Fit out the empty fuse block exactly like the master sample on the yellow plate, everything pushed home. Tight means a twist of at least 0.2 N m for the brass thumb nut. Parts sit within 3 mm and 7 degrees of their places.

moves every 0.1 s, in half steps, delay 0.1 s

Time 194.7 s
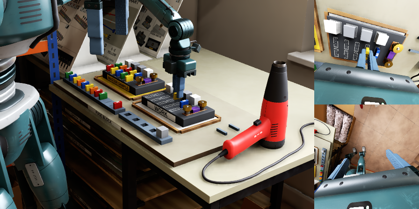C523 R481562461501600500474500403110e408507444 L520658636500600500558500419008e471568678

L501510502e506496498
L500512500
L500512500
L498514501
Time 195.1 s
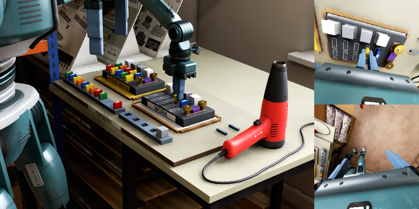C523 R481562461501600500474500403110e408507444 L520660636500600500558500419008e472568678

L501516502
L501516502
L501518502
L499522503
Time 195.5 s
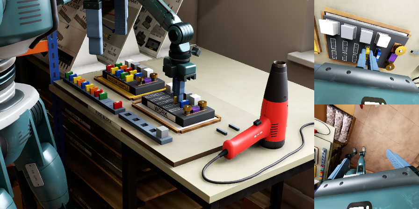C523 R481562461501600500474500403110e408507444 L520661636500600500558500419008e472568677

L499524503
L501518502
L501516502
L501512502
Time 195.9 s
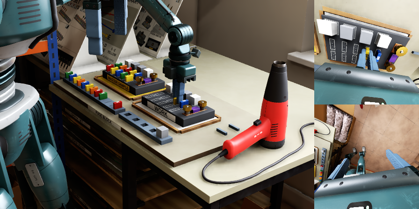C523 R481562461501600500474500403110e408507444 L520663636500600500558500419008e473569677

L501508502
L501504502
L501502502
hold
hold
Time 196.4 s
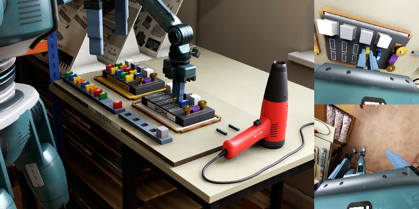C523 R481562461501600500474500403110e408507444 L520662636500600500558500419008e472569677

L501502502502500499510
L501502502502500499507
hold
hold
L499494498
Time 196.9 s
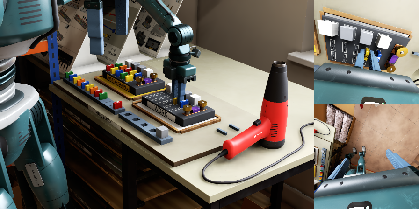C523 R481562461501600500474500403110e408507444 L520663636500600500558500419015e473569677

L499482498
L498462501
L490434502
L470426501498500501503
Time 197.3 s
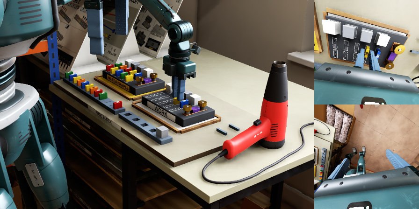C523 R481562461501600500474500403110e408507444 L520657636500600500558500419015e469566680

L436446501
L408470501
L394488502
L393498501
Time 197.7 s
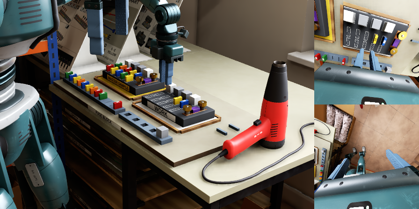C523 R481562461501600500474500403110e408507444 L504646636501600500558500419018e455560686

L391502501
L397510501
L406528502
L425544501
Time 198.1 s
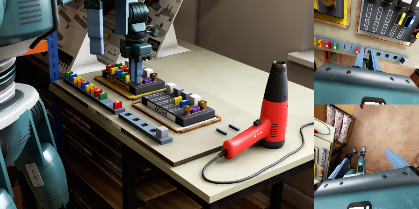C523 R481562461501600500474500403110e408507444 L481648636501600500558500419018e443554689

L453554501
L478552500
L492540501
L498522501
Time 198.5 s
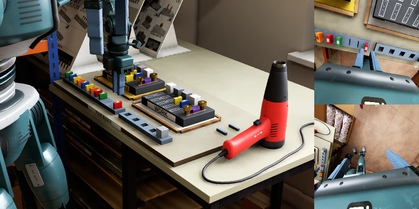C523 R481562461501600500474500403110e408507444 L472658637500600500558500418018e446556688

L500508500
hold
hold
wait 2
L500510500
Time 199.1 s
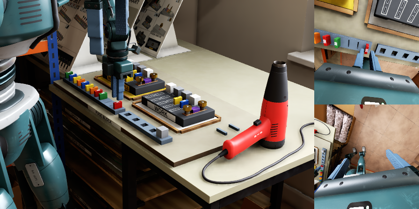C523 R481562461501600500474500403110e408507444 L472660637500600500558500419018e448557688

L500520500
L500528500
L500530500
L500524500
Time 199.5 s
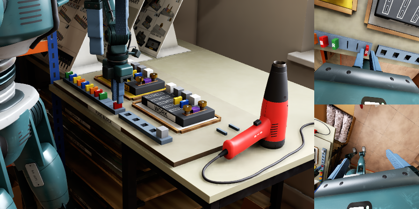C523 R481562461501600500474500403110e408507444 L472665636500600500558500419018e452560687

L500514500
L500506500
hold
hold
